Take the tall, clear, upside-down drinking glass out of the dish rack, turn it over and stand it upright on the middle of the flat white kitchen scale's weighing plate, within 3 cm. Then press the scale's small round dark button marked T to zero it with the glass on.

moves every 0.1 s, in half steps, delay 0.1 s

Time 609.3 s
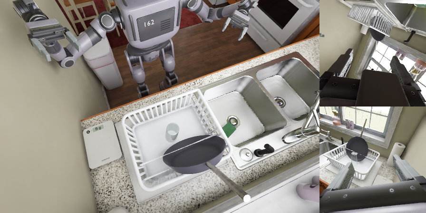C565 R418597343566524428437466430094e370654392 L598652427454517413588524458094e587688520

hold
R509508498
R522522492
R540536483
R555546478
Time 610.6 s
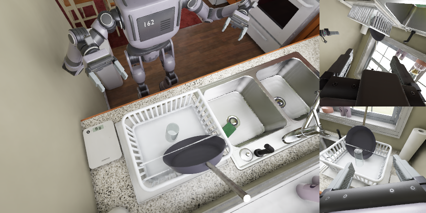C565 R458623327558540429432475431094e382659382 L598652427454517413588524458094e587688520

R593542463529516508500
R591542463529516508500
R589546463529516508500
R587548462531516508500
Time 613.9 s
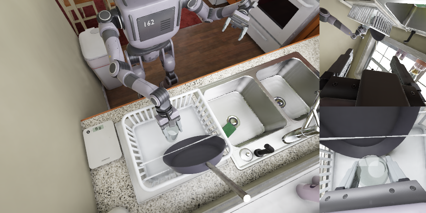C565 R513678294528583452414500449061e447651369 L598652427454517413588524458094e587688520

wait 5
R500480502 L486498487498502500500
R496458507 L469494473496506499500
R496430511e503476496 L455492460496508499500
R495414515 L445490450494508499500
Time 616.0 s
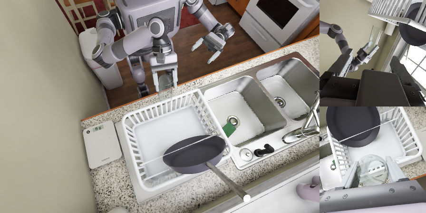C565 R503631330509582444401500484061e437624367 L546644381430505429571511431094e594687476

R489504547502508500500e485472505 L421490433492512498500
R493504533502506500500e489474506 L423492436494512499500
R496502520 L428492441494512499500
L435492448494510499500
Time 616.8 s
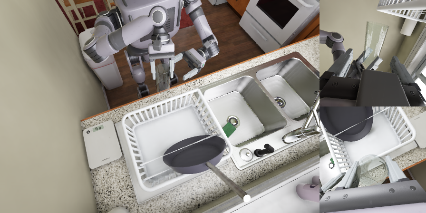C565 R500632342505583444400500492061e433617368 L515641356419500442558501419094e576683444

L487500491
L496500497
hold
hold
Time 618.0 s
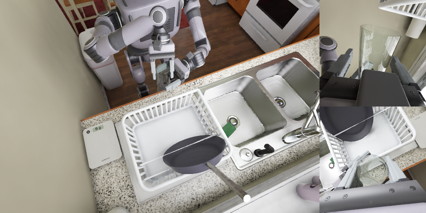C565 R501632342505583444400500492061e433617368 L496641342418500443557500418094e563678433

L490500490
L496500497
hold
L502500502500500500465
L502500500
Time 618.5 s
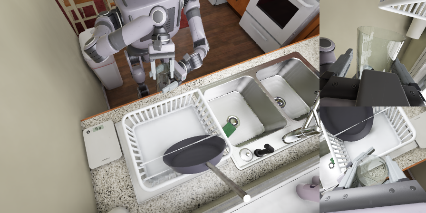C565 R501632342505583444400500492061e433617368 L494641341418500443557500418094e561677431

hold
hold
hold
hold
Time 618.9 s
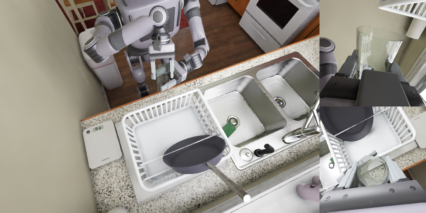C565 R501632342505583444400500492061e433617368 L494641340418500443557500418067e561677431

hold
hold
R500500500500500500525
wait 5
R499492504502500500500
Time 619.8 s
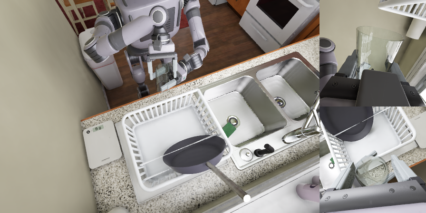C565 R501632342505583444400500492086e433617368 L494641340418501443557500418067e561677431

R500478508506500501500e500472508
R499462514512498502500e501450516
R498450518516500501500e501442525
R498446520518500502508e507442528 L500500500507500505500
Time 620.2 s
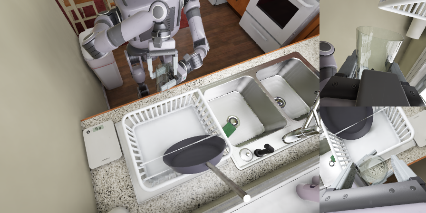C565 R501627343504586448400500491086e433611370 L494641340418500443557500418067e561677431

R498446518516500501500e509448528 L500498500522500514500
R499454516514500501500e509456526 L500498500539502528500
R499464514512500500500e508464524 L500498500559502540500
R500476508e505476517 L500498500574502549500
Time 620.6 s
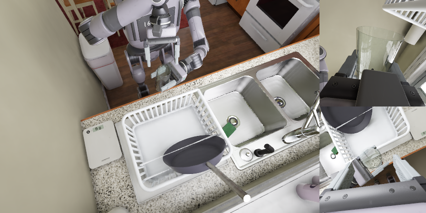C565 R500616347503591460400500492094e435600376 L494641341418500443556520419067e560677431

R499488504502500500500 L500498502581502555500
L500500502586502558500
L500500500588502558500e492504500
L500498500588502560500
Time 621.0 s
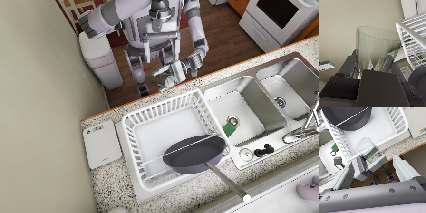C565 R500612348503593463400500492094e436596378 L494641341418500443533581452067e560678431

L500498500588502560500
L500498500588504560500
L500500500588504558500
L500500500588502558500
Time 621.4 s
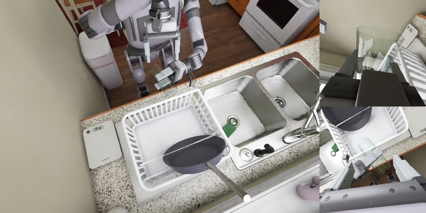C565 R500613348503593462400500492094e436596378 L494641340418500443489598516067e558678431

L500498500588502558500e487506502
L500498502586502560500
L500498500584502557500
L500498500574502549500
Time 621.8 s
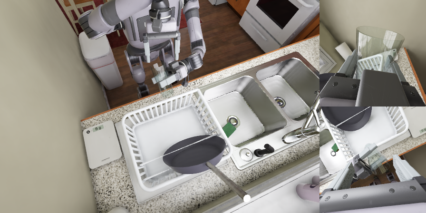C565 R500613348503593462400500492094e436596378 L494641341418500443452553570067e556679431

L500500500558502538500
R500500500 L500500500536500525500
L500498500516500511500
hold
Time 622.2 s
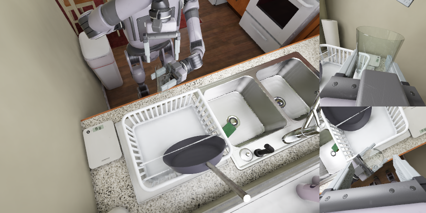C565 R500613348503593462400500492094e436596378 L494641340418500443443502582067e555680431

hold
hold
R501518496500500500496e492500498
R502538492e482502497
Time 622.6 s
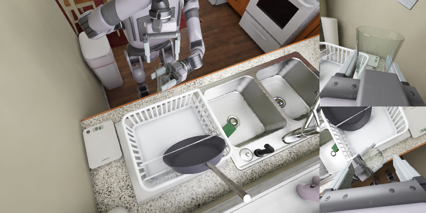C565 R500613348503593462400500492094e436596378 L494641341418500443443500582067e555680431

R500554488e478502496 L500500500
R501562486e479510492
R503558486e486518487
R503550486
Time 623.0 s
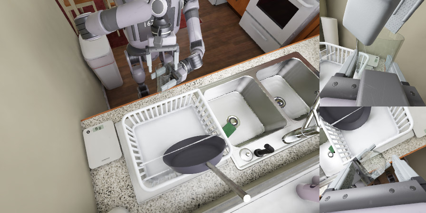C565 R500625345503593462400500492090e432598377 L494641341418500443443500582067e555680431

R500540490
R500528492
R501514496
hold
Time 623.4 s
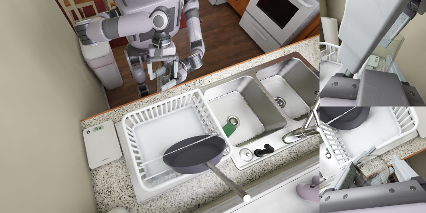C565 R501633343503593462400500492090e430602374 L494641341418500443443500582067e555680431

hold
R500498502500500500471
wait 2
R500500500
hold
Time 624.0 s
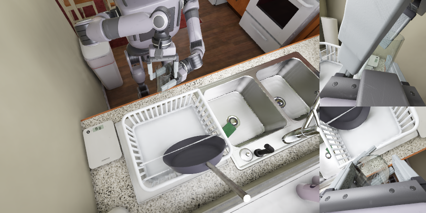C565 R501633343503593462400500492085e430602374 L494641341418500443443500582067e555680431

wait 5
L502498500500500500527
hold
hold
hold
hold
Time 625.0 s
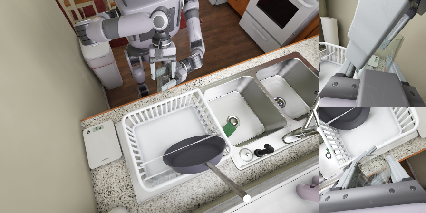C565 R501633343503593462400500492069e430602374 L494641341418500443443500582069e555680431

hold
R493498495 L507502505
R477498483 L523502517
R460498468 L538502526
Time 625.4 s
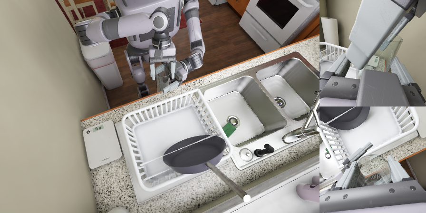C565 R500634343503593462400500492069e430602374 L495641341418500443443500582094e556680431

R445500457500504500500 L543502531
R431500446500512500500 L543500531
R420500439500522500500 L540500526
R415502436500528500500 L530500522
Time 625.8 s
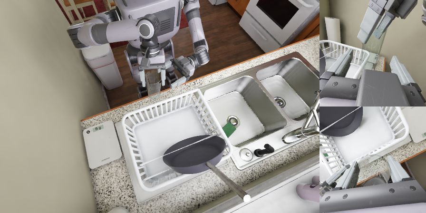C565 R488634333501593462400500496069e421604373 L504641347418500443443500582094e562683436

R415502434500532500500 L523500517
R415502436500536500500 L516500511
R415500436500536500500
R415500436500534500500
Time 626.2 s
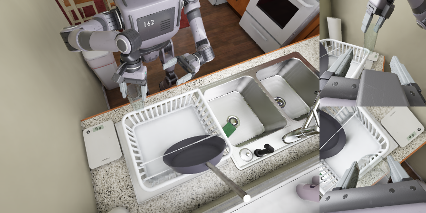C565 R469635319492593464402500520069e414607372 L509641351418500443443500582094e566685439

R415502436500532500500
R415502434498524500500
R417500435498514500500
R417502435500508500500
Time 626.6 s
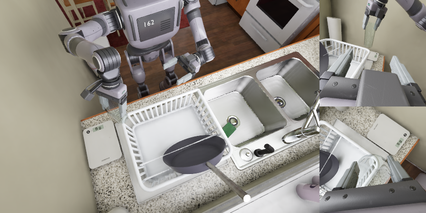C565 R450636304484593466409500542069e412609372 L510641351418500443443500582094e566685439

R419508435
R423520436
R430538441
R442560452
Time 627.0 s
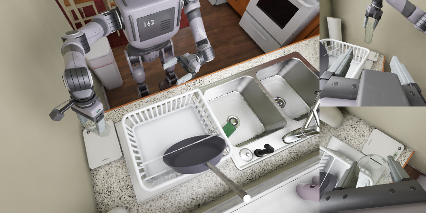C565 R431638290483593468411500546069e414612370 L509641351418500443443500582094e566685439

R458578463
R474586477498500500500
R486582487498500500500
R493570495
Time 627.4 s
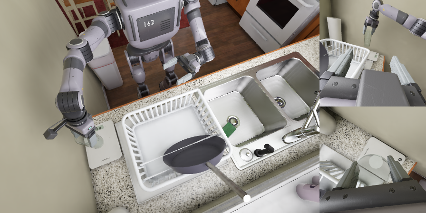C565 R421655281483593467411500546069e413620368 L509641351418500443443500582094e566685439

R498558498
R500546500
R498534500
R498518500
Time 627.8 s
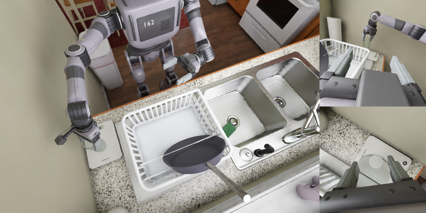C565 R420669280483593467411500545069e408626367 L509641351418500443443500582094e566685439

R500506500
hold
hold
hold
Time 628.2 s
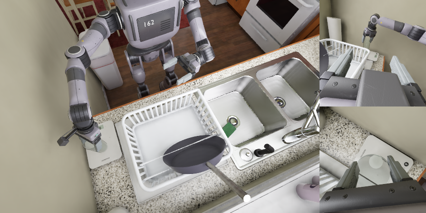C565 R420672280483593467411500545069e408628367 L509641351418500443443500582094e566685439

hold
R502496502
R502494502
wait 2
R500498500
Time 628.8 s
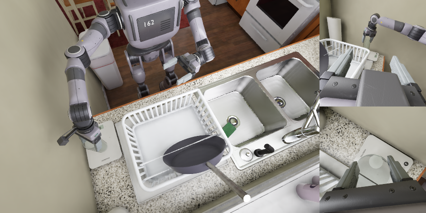C565 R420671280483593467411500545069e408627367 L509641351418500443443500582094e566685439

hold
R500500502
R499504504
R497508505
R497510505e489494504
R497508504e494496501
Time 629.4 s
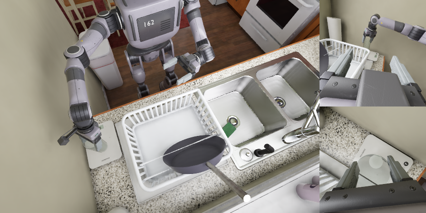C565 R419673281483593467411500545069e406628368 L509641351418500443443500582094e566685439

R500506502
R500510502
R500514502
R500500500
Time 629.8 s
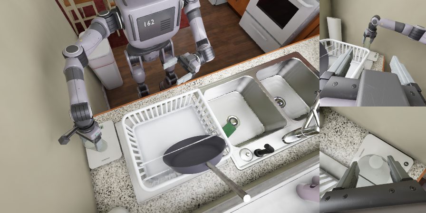C565 R419674281483593466411501545069e405627368 L509641351418500443443500582094e566685439

hold
hold
hold
hold
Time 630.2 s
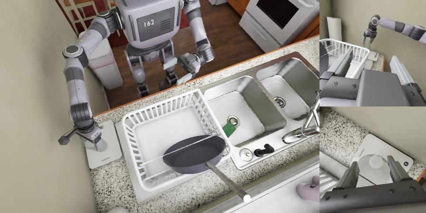C565 R419674281483593467411500545069e405627368 L509641351418500443443500582094e566685439

hold
R500500500500500500525
hold
hold
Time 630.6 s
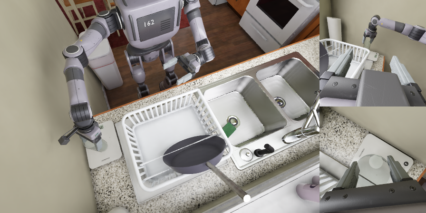C565 R419674281483593467411500545069e405627368 L509641351418500443443500582094e566685439

hold
hold
hold
hold
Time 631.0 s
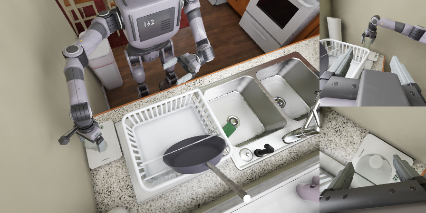C565 R419674281483593466411500545094e405627368 L509641351418500443443500582094e566685439

hold
hold
hold
R498502500
R498504500
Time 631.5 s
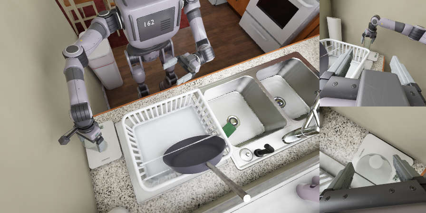C565 R419674281483593466411500545094e405627368 L509641351418500443443500582094e566685439

hold
hold
R509500518
R519500538
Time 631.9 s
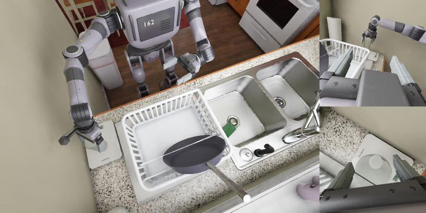C565 R419674281483593466411500545094e405628368 L509641351418500443443500582094e566685439

R525500558500502502500
R526502573497508504500
R507508577495518507500
R482514572490528510460
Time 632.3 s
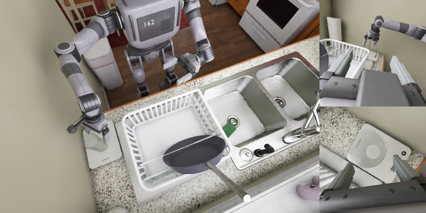C565 R424674293481592466412500548094e394627372 L509641351418500443443500582094e566685439

R464518560487532512460
R454518548489532514460
R449522539489532514500
R447526530487532514500
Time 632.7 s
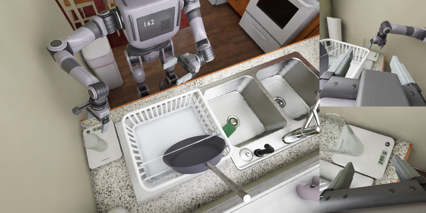C565 R417678307465586463425498566094e385628377 L509641351418500443443500582094e566685439

R444534515487532514460
R445538501489532512460
R448540484489530512460
R455542471490524510460e522510484
